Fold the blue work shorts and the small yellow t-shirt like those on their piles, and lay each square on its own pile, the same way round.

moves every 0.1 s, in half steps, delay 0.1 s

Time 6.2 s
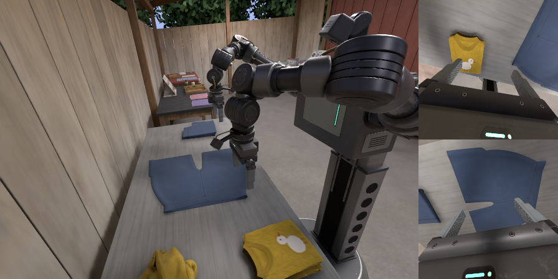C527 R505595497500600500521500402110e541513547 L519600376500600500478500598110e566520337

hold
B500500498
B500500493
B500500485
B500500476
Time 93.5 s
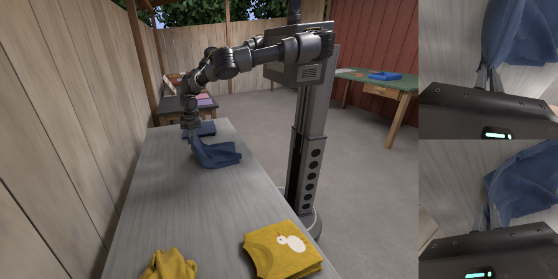C527 R461625530495600499599505513009e504526569 L466625495495600499599505513008e517525468

B518500500
B532500500
B543500499
B550500499
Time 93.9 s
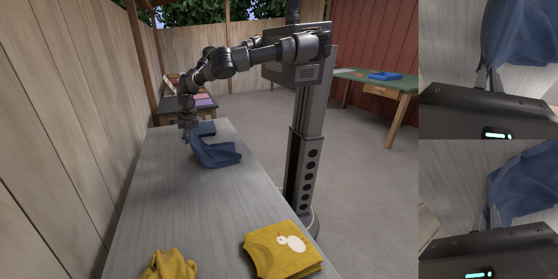C527 R456624529494600499599506513009e497526568 L461624494495600499599505513008e510525467

B553500499
B553500499
B548500499
B538500499
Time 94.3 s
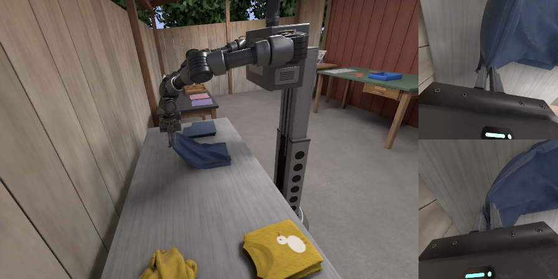C527 R432625527496600499599505513009e475526566 L436625491496600499599504513008e488525464

B527500500
B514500500
hold
hold
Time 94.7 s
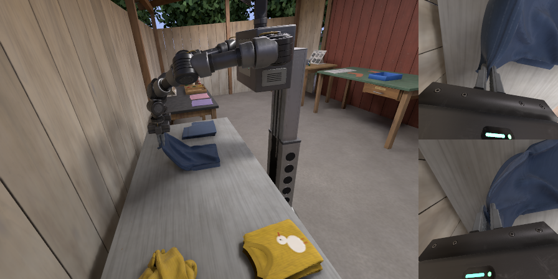C527 R419626525496600499599504513009e463526564 L424626490496600499599504513008e475525463

hold
R502498501
hold
hold
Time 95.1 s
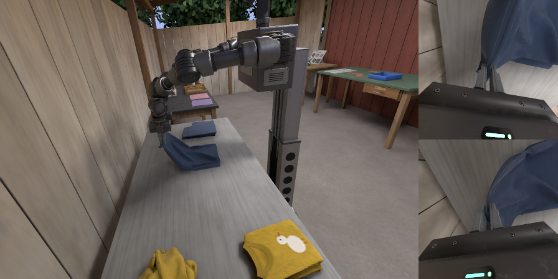C527 R421624526495600499599505513009e463526564 L426624490495600499599505513008e476525463

hold
hold
hold
hold
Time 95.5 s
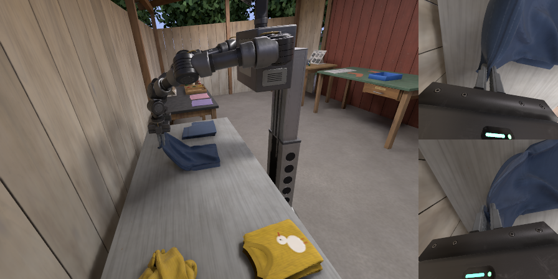C527 R420625525495600499599505513009e463526564 L425625490496600499599504513008e476525463

hold
R498504499 L498504499
R500510500e500510500 L500510500e500510500
R502522501e500524500 L502522501e500524500
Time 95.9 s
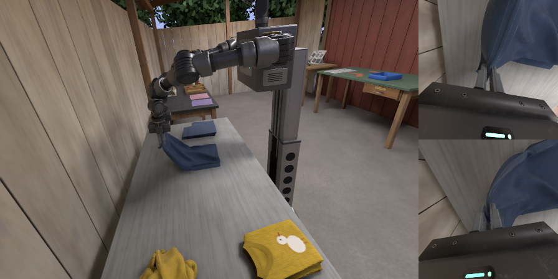C527 R420625525495600499599505513009e463526564 L425625490495600499599505513008e476525463

R502534501e500536500 L502536501e500536500
R500546500e501544498 L500546500e499544502
R498550499e501548496 L498550499e501548503
R498542499e501542498 L500542500e500542500
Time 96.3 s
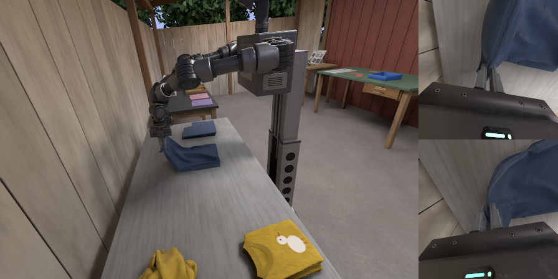C527 R421632525495600499599505513009e463533564 L425632490495600499599505513008e476533463

R500536500e500536500 L500536500e500536500
R502534501e499536502 L500534500e500536500
R502538501e499540502 L502538501e500540500
R500538500e499540502 L500538500e501538498
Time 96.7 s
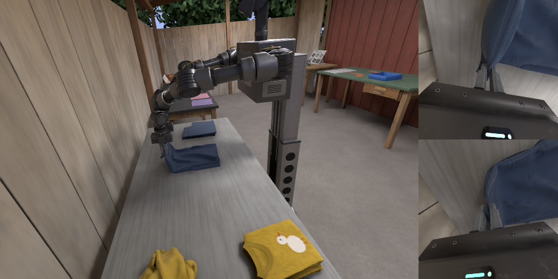C527 R421642525495600499599505513009e463542564 L425641490495600499599505513008e476542464

R500540500e500540500 L500540500e501540498
R500538500e500538500 L500538500e500538500
R500536500e500536500 L501536498e500536500
R502534501e500534500 L500532500e500534500
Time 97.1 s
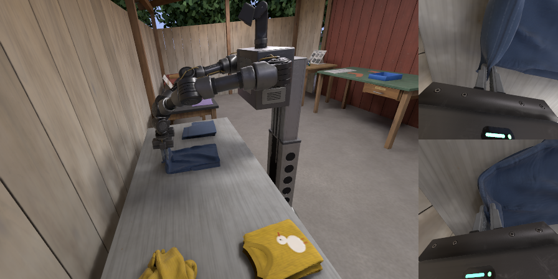C527 R420650525495600499599505513009e463550564 L425650490496600499599505513008e476550464

R502532501e500534500 L500532500e500534500
R500530500e500532500 L500530500e500530500
R500528500e500530500 L500530500e499528497
R500522500e497524503 L500522500e497524495
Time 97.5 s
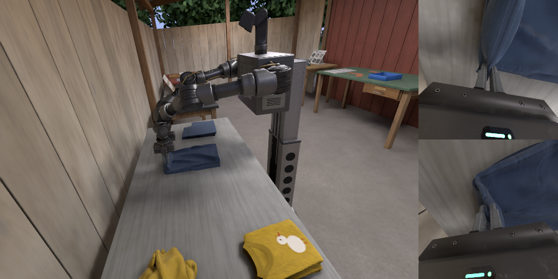C527 R421657525495600499599505513009e463558564 L425657490495600499599505513008e476557464

R500512500
L500500500
L502500501
hold
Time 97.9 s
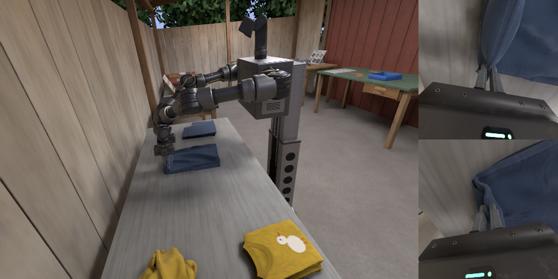C527 R420660525495600499599505513009e463561564 L425659490495600499599505513008e476560463

R500500500
hold
Le502516494
Le502530492
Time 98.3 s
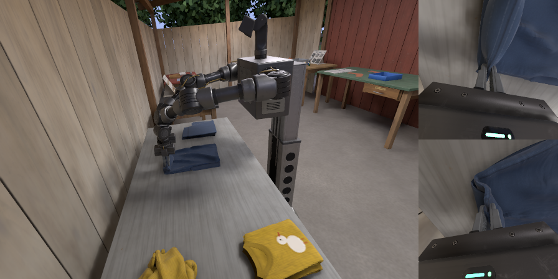C527 R420660525495600499599505513009e463561564 L425660490495600499599505513008e476560463

Le504534493
Le506532495
Le505532497
Le506532500
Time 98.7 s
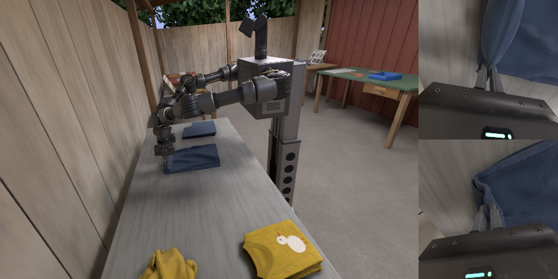C527 R420660525495600499599505513009e463561564 L425660490495600499599505513008e477567462

Le506530502
Le506528502
Le506526502
Le506524502
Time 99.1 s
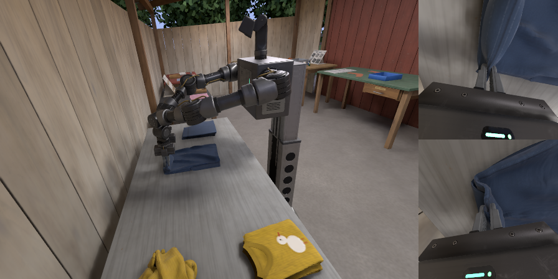C527 R420660525495600499599505513009e463561564 L425660490496600499599505513008e478573462

Le507524504
Le508524502
Le506520502
Le506522502
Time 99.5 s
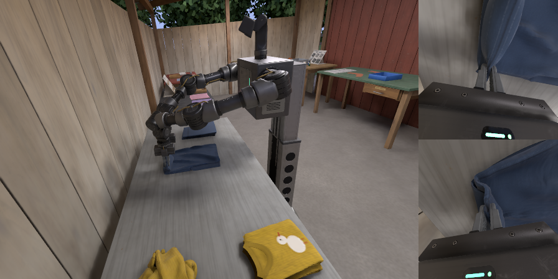C527 R420660525495600499599505513009e463561564 L425660490496600499599504513008e479578462

Le508524500
Le510528501
Le508522500
Le510526503
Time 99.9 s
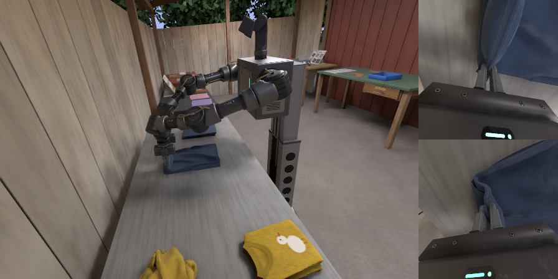C527 R420660525495600499599505513009e463561564 L425660490496600499599504513008e481583463

Le510526501
Le512528502
Le513530504
Le513528504
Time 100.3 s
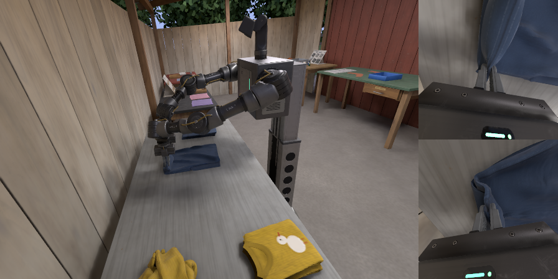C527 R420660525495600499599505513009e463561564 L425660490496600499599504513008e483588463

R498502499 L498502499
R494504500 L492504500499500502500
R490508499499500502500 L490510499
R488512498 L486512498499500504500
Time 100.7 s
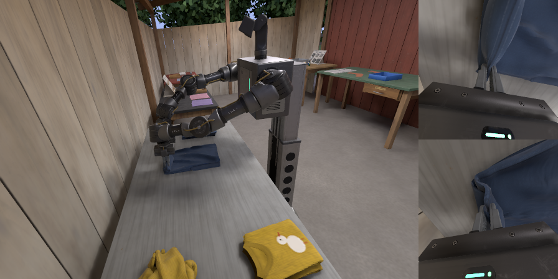C527 R420660525495600499599505513009e463561563 L425660490495600499599505513008e484591464

R484514497501500504500 L484514497
R482516498e510530480 L482516498
R480516498499500504500 L480516498501502504500
R479516500 L480516498
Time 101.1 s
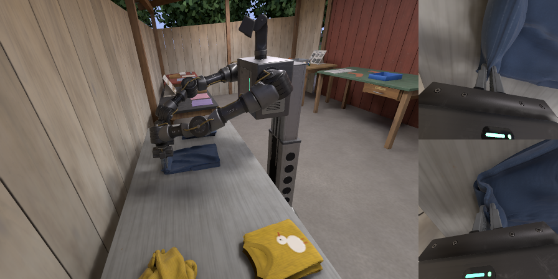C527 R417663525493600499599507513009e465566560 L421663489494600499599506513008e484591464

R480516498499500504500 L480516496499500504500
R482516496501500504500 L482514498499500504500
R484514497 L484514497
R487512496 L487514496
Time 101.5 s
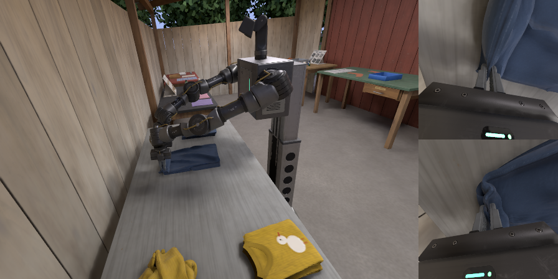C527 R413666525491600499599509513009e468571555 L417666489492600499599508513008e483589465

R490508497499500502500 L490512497499500502500
R492506500 L494510498
L496508499499500502500
hold
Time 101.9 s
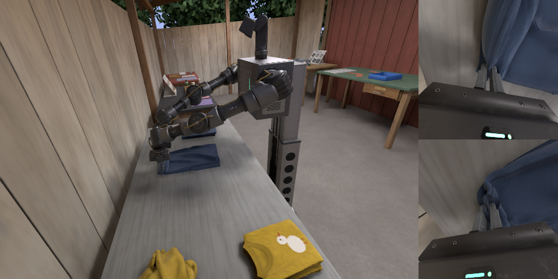C527 R411668524490600498599510513010e471575551 L415668488491600499599509513008e483588467

hold
hold
R497498501e500492500 L498498499e503498499
R497488501e500482500 L498488499e503488499
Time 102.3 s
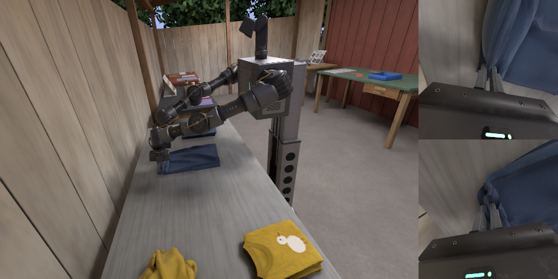C527 R411668524490600498599510513010e471576551 L415668488490600499599510513008e483588467

R499482502e500478500 L500482500e503482499
R502486501e500486500 L502488501e501488498
Re500496500
hold
